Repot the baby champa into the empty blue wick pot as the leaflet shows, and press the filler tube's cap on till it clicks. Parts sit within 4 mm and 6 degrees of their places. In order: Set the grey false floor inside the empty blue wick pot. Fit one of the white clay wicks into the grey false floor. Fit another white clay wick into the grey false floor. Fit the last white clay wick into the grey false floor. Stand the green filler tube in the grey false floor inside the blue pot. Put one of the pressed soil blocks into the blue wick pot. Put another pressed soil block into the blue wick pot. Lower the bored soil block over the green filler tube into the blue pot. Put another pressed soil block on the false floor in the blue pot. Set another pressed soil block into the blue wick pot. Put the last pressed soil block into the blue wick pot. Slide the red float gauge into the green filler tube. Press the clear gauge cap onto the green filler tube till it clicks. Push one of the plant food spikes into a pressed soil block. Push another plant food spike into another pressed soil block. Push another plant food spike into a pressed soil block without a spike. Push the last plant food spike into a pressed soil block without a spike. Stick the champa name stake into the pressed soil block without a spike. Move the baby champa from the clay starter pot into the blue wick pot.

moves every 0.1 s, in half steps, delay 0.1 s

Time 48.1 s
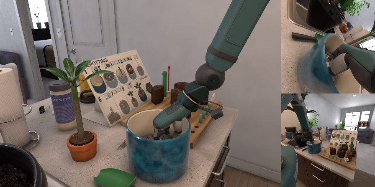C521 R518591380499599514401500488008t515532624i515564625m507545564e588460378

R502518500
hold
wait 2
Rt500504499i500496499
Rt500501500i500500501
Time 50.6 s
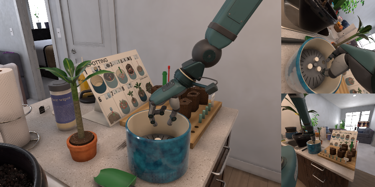C521 R515573388499599513400500496017t515525624i515569625m506543572e598452380

R484472566498516500500
R490484547500510500500
R494492527500504500500
R499498510500502500500
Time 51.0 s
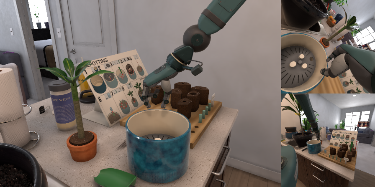C521 R512566401501599511400500507018t515524625i515570626m506543574e600451384

hold
hold
hold
Rt500496501i501505501m500501504
Rt500486502i500515502m499503520
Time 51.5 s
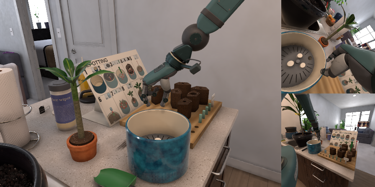C521 R511566403501599511400500508018t515524625i515571626m506543574e600451385

Rt500474500i505523501m498523542
Rt500471498i507522499m499552544
Rt500479497i506516498m501557527
Rt500488497i504510498
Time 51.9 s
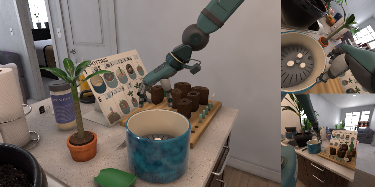C521 R511566403501599511400500508066t515500626i519593627m504566618e600451385

Ri502507498m501517500
hold
hold
hold
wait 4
